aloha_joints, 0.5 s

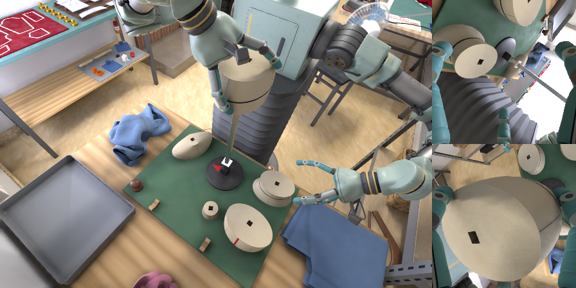R joints 100 6 -59 73 -105 134 -92, 408 76 476, -43 38 -82, 48 -68 -56, 137, tips 0 -77 148, 63 37 147, -68 40 147. L joints -26 75 18 117 -83 66 -25, 369 331 179, 29 -71 -64, 89 -6 46, 140, tips 0 78 147, 68 -39 147, -67 -39 147. Torso joints 375. Base. Camera 758 234 767, -50 -29 -82, -57 82 6
[-0.456, 1.317, 0.309, 2.044, -1.440, 1.153, -0.435, 0.98, 0.000, 0.078, 0.147, 0.068, -0.039, 0.147, -0.067, -0.039, 0.147, 1.750, 0.097, -1.033, 1.273, -1.835, 2.330, -1.607, 0.96, 0.000, -0.077, 0.148, 0.063, 0.037, 0.147, -0.068, 0.040, 0.147, 0.375, 0.000, 0.000, 0.000]

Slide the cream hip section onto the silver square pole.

[-0.456, 1.317, 0.309, 2.045, -1.440, 1.153, -0.435, 0.99, 0.000, 0.078, 0.147, 0.068, -0.039, 0.147, -0.067, -0.039, 0.147, 1.646, 0.122, -1.037, 1.375, -1.854, 2.256, -1.551, 0.86, 0.000, -0.048, 0.152, 0.023, 0.016, 0.147, -0.026, 0.014, 0.150, 0.375, 0.000, 0.000, 0.000]
